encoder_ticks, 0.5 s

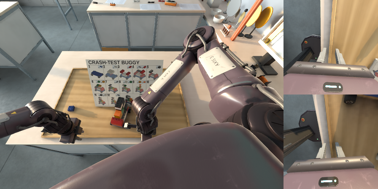R joints 87 28 -128 129 -58 -26 120, 248 -113 39, 0 0 -100, 90 -43 0, 30. L joints 91 46 -124 109 -57 -10 34, 401 211 39, 0 -1 -100, 90 -43 1, 30. Torso joints 884. Base. Head -25 57. Camera 120 -28 682, 50 -23 -84, -42 -91 0
3038,2367,589,3513,1384,1751,3409,30,3082,2572,634,3285,1400,1938,2436,30,884,0,0,2048,1764,2692

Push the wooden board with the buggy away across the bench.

3000,2372,588,3483,1395,1731,3376,2,3056,2559,627,3262,1425,1922,2422,0,884,0,0,2048,1764,2692
